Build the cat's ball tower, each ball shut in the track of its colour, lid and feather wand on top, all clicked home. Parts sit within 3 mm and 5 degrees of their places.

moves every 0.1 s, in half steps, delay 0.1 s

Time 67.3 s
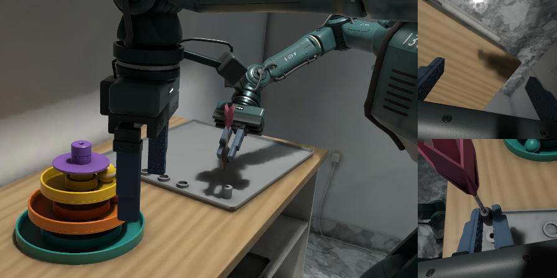C519 R516597508470564430408500539014e589536587 L491561373499600500487500401110e558500341

R417438446500508500500
R413446443500508500500
R409452441501508502500
R408460442501508502500
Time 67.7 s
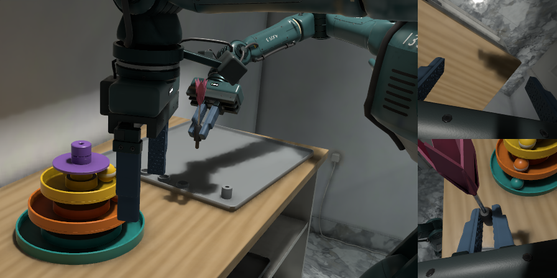C519 R499585496467565431410500544014e571530579 L491561373499600500487500401110e558500341

R407462440500508500500e419472438
R407466440500508500500
R406466438499508503500
R404468439499508503500
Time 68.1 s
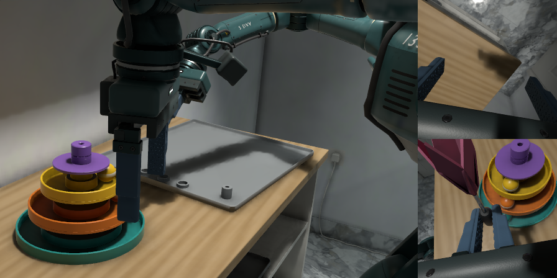C519 R479577484463565433413500548014e554525564 L491561373499600500487500401110e558500341

R404472439500508500500
R407478440500508500500
R411486444501508502500
R434500459499506503500
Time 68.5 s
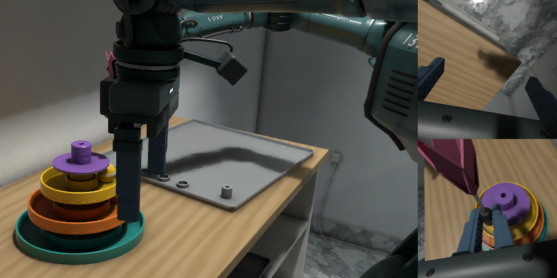C519 R459571471460565435415501553014e541526546 L491561373499600500487500401110e558500341

R459512475499504503500
R479512491
R492506498500502500500
hold
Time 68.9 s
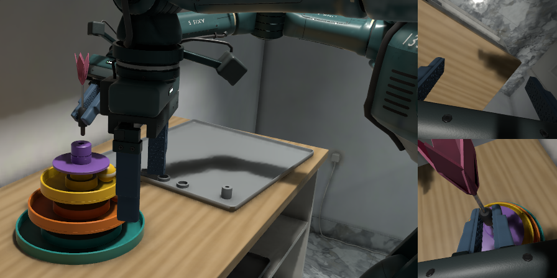C519 R451572466458564436416500555014e538529539 L491561373499600500487500401110e558500341

hold
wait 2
R501500502
hold
hold
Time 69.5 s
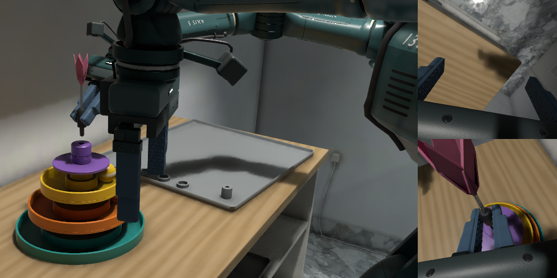C519 R451572466458564436417500555014e538529539 L491561373499600500487500401110e558500341

hold
R498506501
R496514500
R497516499
R499514498
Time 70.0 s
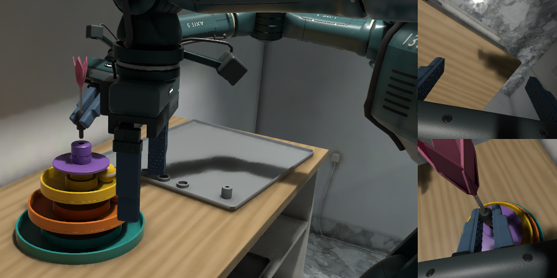C519 R451574466458564436417500555014e538530539 L491561373499600500487500401110e558500341

R500514500
R500516500
R500518500
R500516500
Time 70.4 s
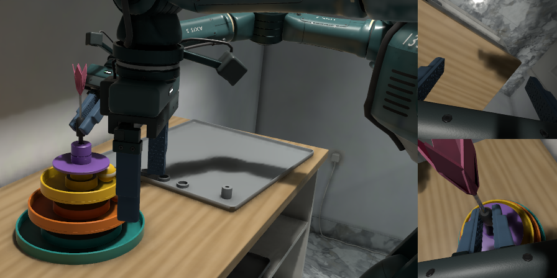C519 R451578466458564436417500555014e538532539 L491561373499600500487500401110e558500341

R500512500
hold
hold
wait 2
R500508500
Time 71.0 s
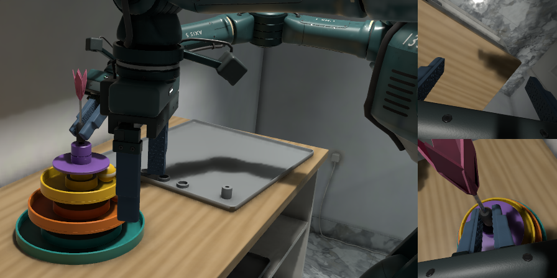C519 R451579466458564436417500555014e538533539 L491561373499600500487500401110e558500341

R500516500
R500524500
R500530500
R500536500502500499500
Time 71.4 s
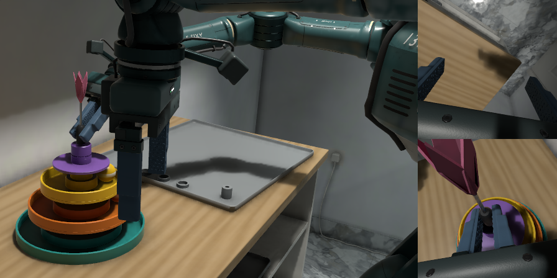C519 R451580466457563436417500556014e538534539 L491561373499600500487500401110e558500341

R500542500
R499542498
R499540498
R499528498
R500514500
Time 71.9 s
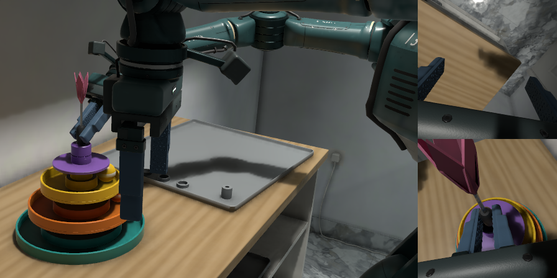C519 R451581466456562435417499556014e538535539 L491561373499600500487500401110e558500341

R499502498
R499492498
R500490500
hold
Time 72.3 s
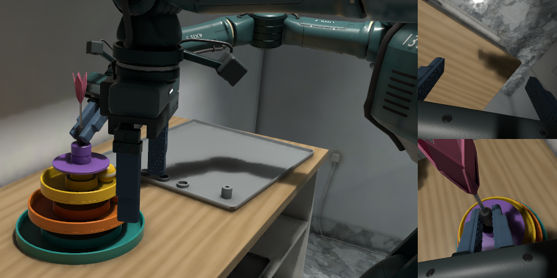C519 R451581466457564436417500555014e538534539 L491561373499600500487500401110e558500341

hold
R500496500
R500502500500500500518
hold
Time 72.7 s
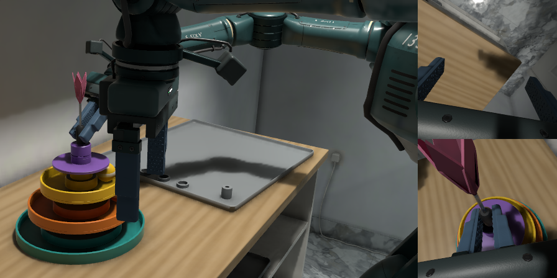C519 R451580466457564436417500555021e538534539 L491561373499600500487500401110e558500341

R501508502502500499500
hold
R503502501502500499538
R507494508e505486509
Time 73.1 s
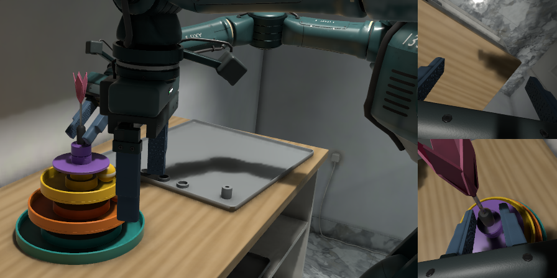C519 R451581466457564436417500555041e538534539 L491561373499600500487500401110e558500341

R513484518e510480522
R520468532e516472537
R529458543
R535448554
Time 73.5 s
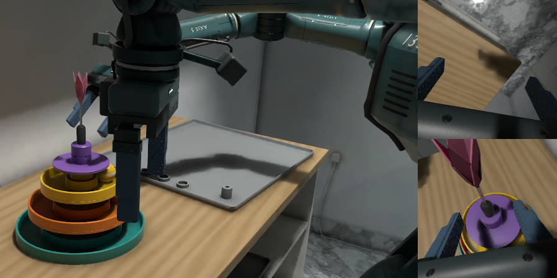C519 R455574472457564437417499556070e541528546 L491561373499600500487500401110e558500341

R538444559
R536444556
R534450548
R525464536
